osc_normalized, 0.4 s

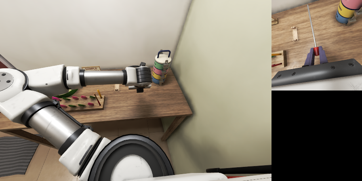R 644 -52 904, 53 2 -85, 2 -100 -2, 16. Camera 247 -6 1351, 64 -5 -77, -9 -100 0

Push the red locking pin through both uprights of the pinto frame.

[-0.230, -0.477, 0.224, 0.002, -0.003, 0.015, 1.00]
